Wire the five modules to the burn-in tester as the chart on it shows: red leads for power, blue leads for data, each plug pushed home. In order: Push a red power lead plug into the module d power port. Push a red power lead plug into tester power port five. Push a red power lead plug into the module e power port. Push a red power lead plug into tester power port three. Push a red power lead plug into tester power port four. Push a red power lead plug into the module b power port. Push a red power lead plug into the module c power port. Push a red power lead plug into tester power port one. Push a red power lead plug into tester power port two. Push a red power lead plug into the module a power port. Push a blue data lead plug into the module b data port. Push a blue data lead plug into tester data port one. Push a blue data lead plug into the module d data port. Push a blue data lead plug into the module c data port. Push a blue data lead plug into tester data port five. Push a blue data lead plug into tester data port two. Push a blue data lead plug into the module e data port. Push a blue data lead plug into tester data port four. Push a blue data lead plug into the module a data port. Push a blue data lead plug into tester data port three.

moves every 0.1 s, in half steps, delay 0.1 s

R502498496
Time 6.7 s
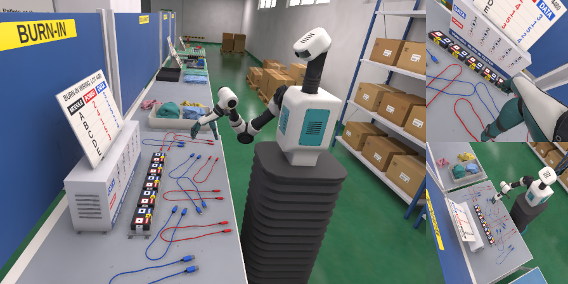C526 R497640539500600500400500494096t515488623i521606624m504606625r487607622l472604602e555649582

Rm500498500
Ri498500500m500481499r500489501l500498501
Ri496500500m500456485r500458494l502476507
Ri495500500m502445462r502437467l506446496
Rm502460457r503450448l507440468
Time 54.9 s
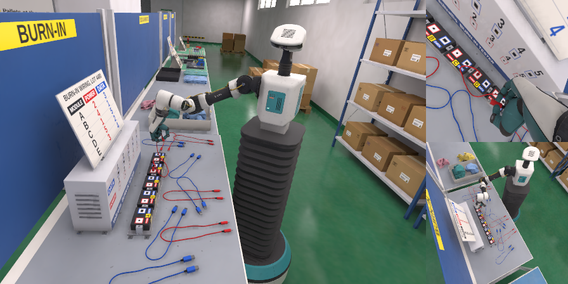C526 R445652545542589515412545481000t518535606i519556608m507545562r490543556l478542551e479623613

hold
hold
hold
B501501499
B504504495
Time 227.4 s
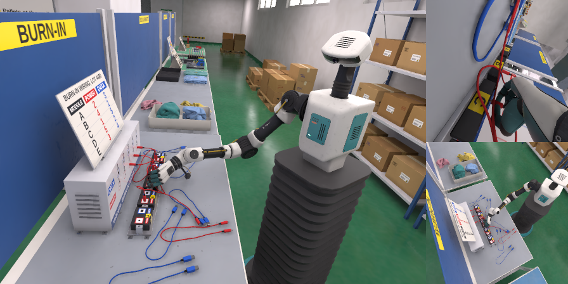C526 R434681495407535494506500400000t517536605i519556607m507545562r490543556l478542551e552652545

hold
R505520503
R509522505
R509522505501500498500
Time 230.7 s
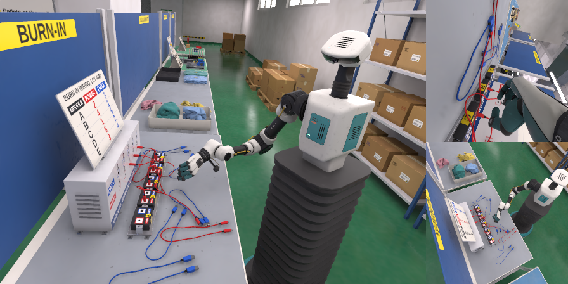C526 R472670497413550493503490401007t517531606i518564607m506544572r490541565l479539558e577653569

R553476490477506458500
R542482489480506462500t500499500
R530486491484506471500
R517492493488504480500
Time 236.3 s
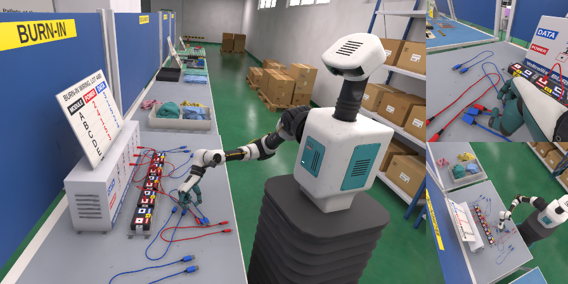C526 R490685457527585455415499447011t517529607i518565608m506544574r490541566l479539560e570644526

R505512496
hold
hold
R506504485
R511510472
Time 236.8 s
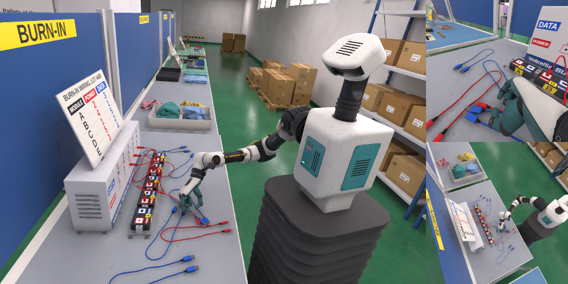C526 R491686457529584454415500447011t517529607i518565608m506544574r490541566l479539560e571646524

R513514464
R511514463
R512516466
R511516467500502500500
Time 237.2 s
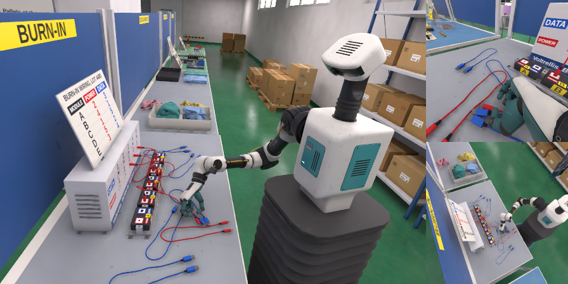C526 R493689451529584454415500447011t517529607i518565608m506544574r490541566l479539560e573652517

R507518479
R502516488
R497512494
R490508492
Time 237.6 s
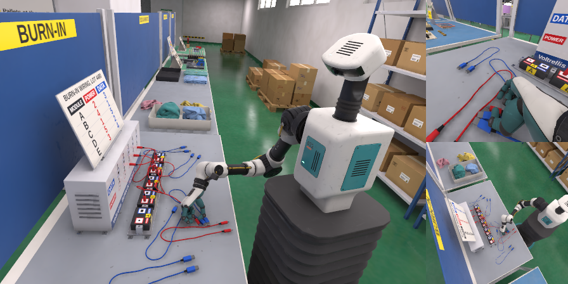C526 R494692447528584453415500448010t518529606i518565608m506544574r490541566l479539560e576656510

R485508490
R483508489t498499502
R483510489
R485512490t497497503
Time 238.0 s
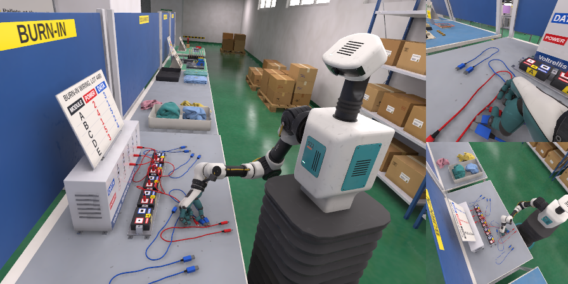C526 R492693445528584453415499448009t519530605i518565608m506544574r490541566l479539559e574658506

R488512489t496497503
R488512489
R488510489t495496504
R489508492t495496503
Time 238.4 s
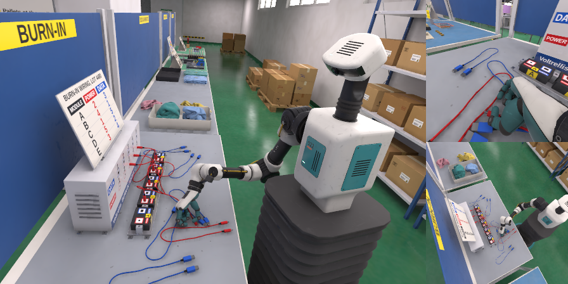C526 R489693443528584453415500448009t519530605i518565608m506544574r490541566l479539560e571659503

R494500494
R500492500t495497502
R496480516t495498501
R485472531
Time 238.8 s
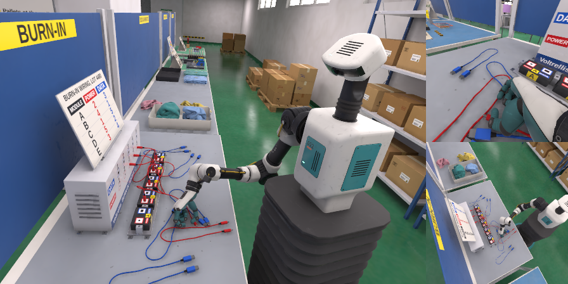C526 R487692443529584454415500448012t517527608i518565608m506544574r490541566l479539560e570660501

R479466539t501501499
R479468539t503502498
R487478525
Rt502501499
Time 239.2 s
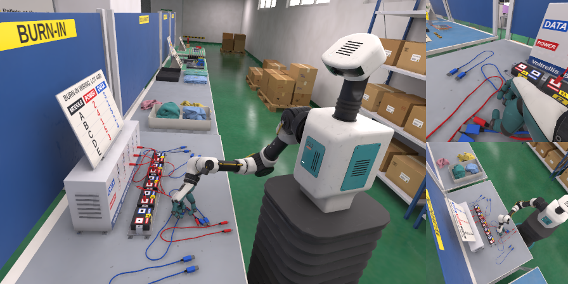C526 R484687450528584454415500448012t515527607i518565608m506544574r490541566l479539560e566655511

Rt501501500
hold
hold
hold
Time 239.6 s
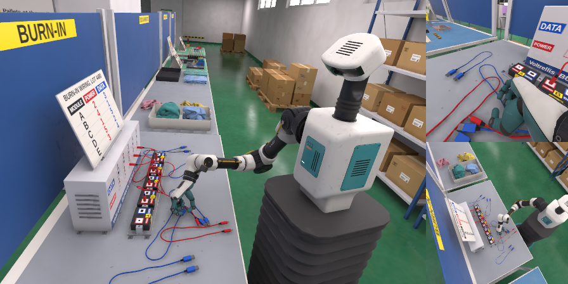C526 R483686451528584453415500448011t517529607i518565608m506544574r490541566l479539560e565653513

R504494505500502500500
R510492510500504500500
R524486518500506500500
R533484523500508500500
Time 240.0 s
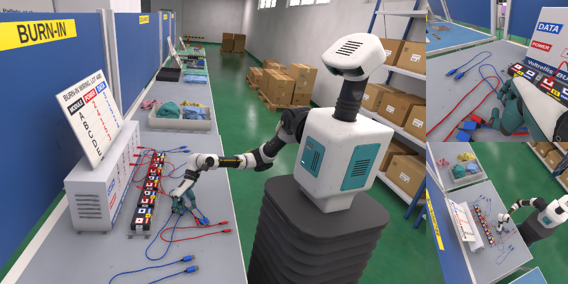C526 R485685453527584453414500450011t517529607i518565608m506544574r490541566l479539560e567651517

R537490520500510500500
R534502514500510500500
R521510507
R511512501
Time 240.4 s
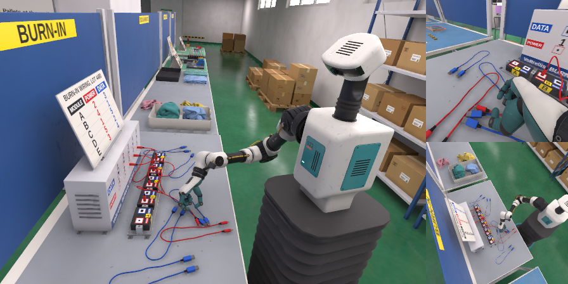C526 R491685456524584451411500455011t517529607i518565608m506544574r490541566l479539560e573645526

R501508498
R499504497
hold
R501498498
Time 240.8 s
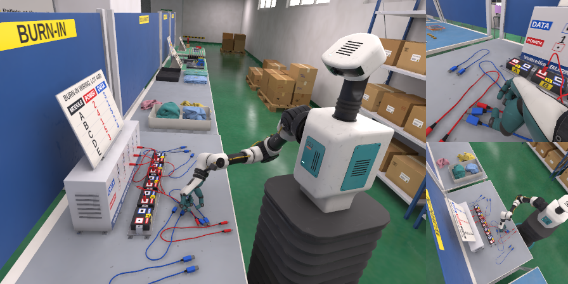C526 R491686456524584451411500455011t517529607i518565608m506544574r490541566l479539560e574646525

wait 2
R503504486
R506512472
R507516463500498500500
R507516463
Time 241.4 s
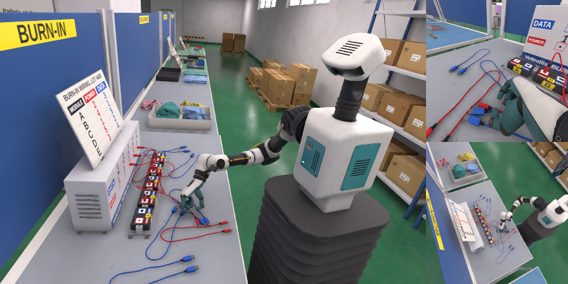C526 R492688453525584451411500455011t517529607i518565608m506544574r490541566l479539560e576651519

R507516463502498501500
R508518465
R504518477
R500516488
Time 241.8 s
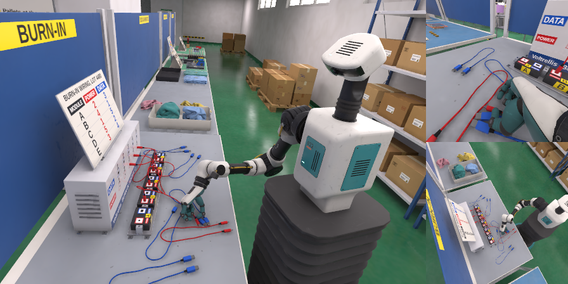C526 R493691447525584452411500454011t517529607i518565608m506544574r490541566l479539560e578656510

R494510494
R491506495
R486504492
R485504490t498498502
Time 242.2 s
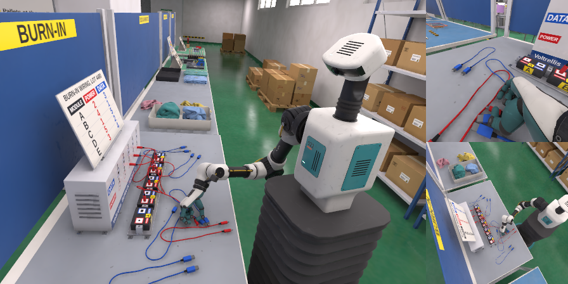C526 R492693446525584452411500454009t519530605i518565608m506544574r490541566l479539560e577658507

R485508490
R487510491t497497502
R487512491t497497503
R487512491t496497503
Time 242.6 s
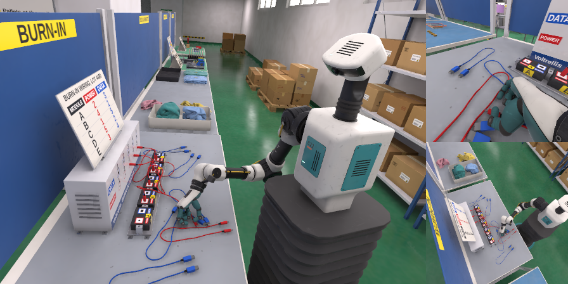C526 R489693444525584452411500454010t519530605i518565608m506544574r490541566l479539560e575660503

R487510491
R487510491
R487512491t496498502
R489510492t495499502
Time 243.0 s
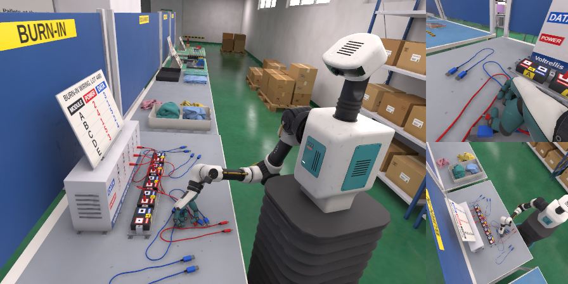C526 R486693443525584452411500454011t519528606i518565608m506544574r490541566l479539560e571661499

R496500495
R501490503
R497480519
R487472532t498500500
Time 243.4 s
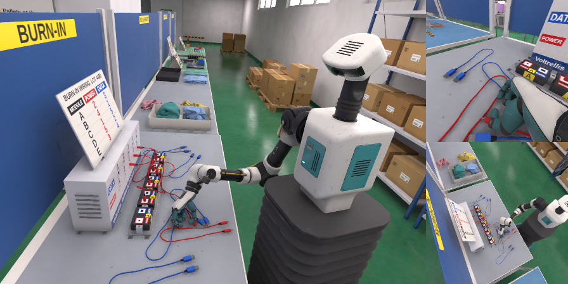C526 R485692442525584453411500454012t515527608i518565608m506544574r490541566l479539560e570660500

R482466541t502501499
R482468538t503501498
R489478524
hold
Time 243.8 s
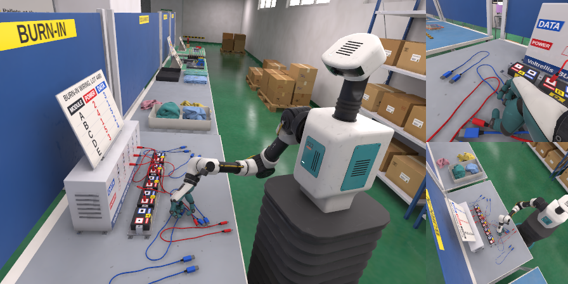C526 R482687450525584452411500454011t516528607i518565608m506544574r490541566l479539560e566655511

hold
hold
hold
R500498500
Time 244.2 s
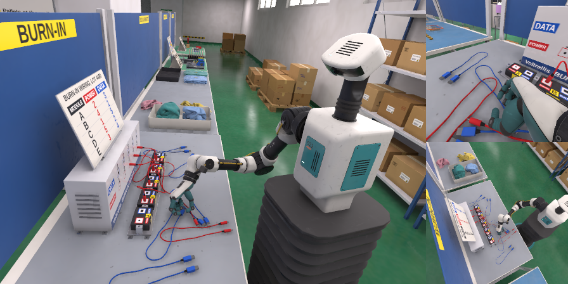C526 R481686450525584452411500454011t517528606i518565608m506544574r490541566l479539560e566654511

hold
hold
hold
R506494501500498500500
R512490507
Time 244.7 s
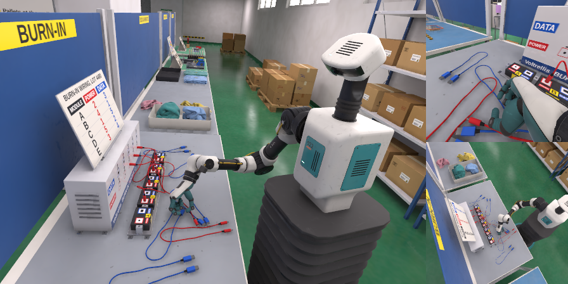C526 R481686451525584452411500454011t517528606i518565608m506544574r490541566l479539560e566654511

R522484514
R532480517
R537490516498498499500
R534504512
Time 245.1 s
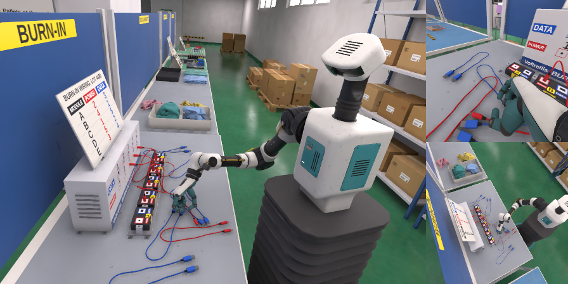C526 R486684454525584452412500453011t517528606i518565608m506544574r490541566l479539560e570649521

R522512505
R509512500
R501508498
hold
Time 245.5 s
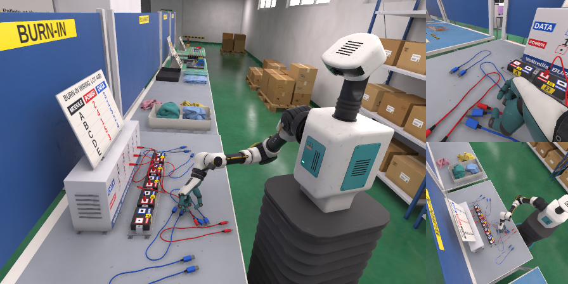C526 R490686455526584452412500452011t517528606i518565608m506544574r490541566l479539560e572648523

hold
hold
R503504486
R506512472502498501500
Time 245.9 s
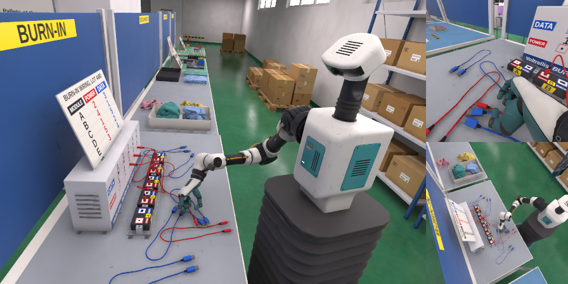C526 R490687455526584452412500452011t517528606i518565608m506544574r490541566l479539560e572648522

R508516464
R508516464
R509516466501498498500
R508518468
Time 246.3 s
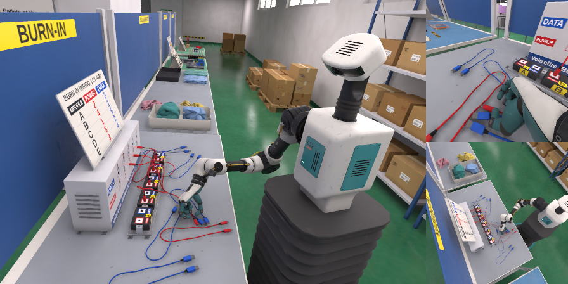C526 R491690449526584452413500451011t517528606i518565608m506544574r490541566l479539560e574654514

R505518478
R501516489
R496508495
R490504492
